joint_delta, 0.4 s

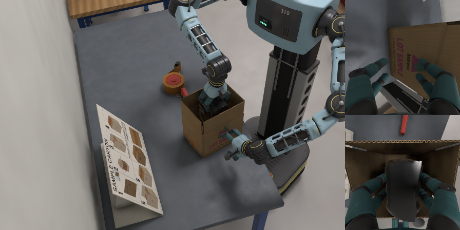R joints 100 15 -111 94 -81 80 90, 437 -41 1024, -4 -14 -99, -97 26 0, 59, tips 18 -36 132, 19 40 132, -19 39 132, -19 -39 131. L joints 56 36 -81 67 123 -64 84, 481 87 907, -20 -74 -64, -17 -62 77, 60, tips 18 38 131, 19 -38 131, -19 -38 131, -19 37 131. Torso joints 809. Base. Camera 1220 618 2192, -41 -49 -77, -70 71 -7

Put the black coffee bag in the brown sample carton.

R405458426436429400504485t500505500i500494500m500495500r500505500 L499500500500500500500501t500500501i500500500m500500500r500500500 B500500500
